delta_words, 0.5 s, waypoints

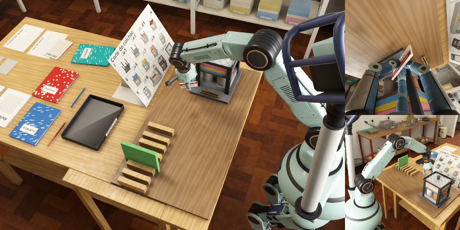R 11 1137 1024, 13 95 28, -8 -27 96, 1, tips 0 -13 146, 5 3 146, -6 3 146. Base. Camera 1257, -4 80 60, 100 6 0

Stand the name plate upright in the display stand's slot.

R right 87 down 4 near 15 tipaway 6 cw 24 tipleft 6 close 1t500512494i484491489m515492489 B500500500
